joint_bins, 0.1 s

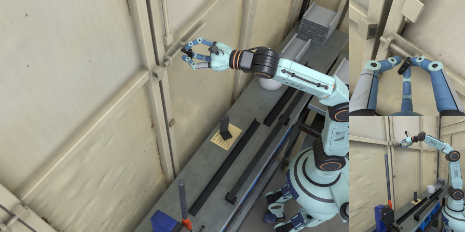R joints 13 -2 59 -29 44 117, 533 -199 780, 83 -53 -18, -54 -84 0, 18, tips 0 -23 147, 14 7 146, -11 7 145. Torso joints 310. Camera 647 619 1646, -3 -56 -83, -99 15 -6

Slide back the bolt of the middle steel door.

126 125 131 126 129 130 82 128 129 128 128 128 128 128 128 128 128
